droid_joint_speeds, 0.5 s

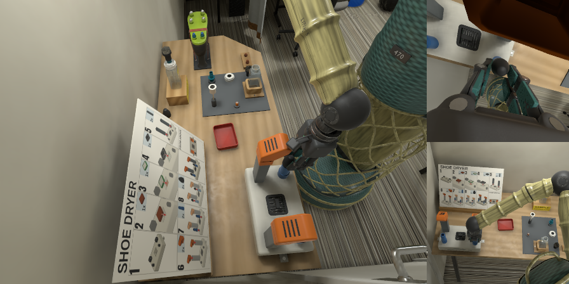R joints 118 8 59 114 -81 -61 115, 592 135 168, 16 -5 -99, -29 -96 0, 32. Torso joints 671. Base. Camera 878 317 754, -13 -49 -86, -93 36 -7

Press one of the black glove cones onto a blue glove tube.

[0.00, 0.00, 0.00, 0.00, 0.00, 0.00, 0.00, 0.81, 0.000, 0.000, 0.000, 0.000]
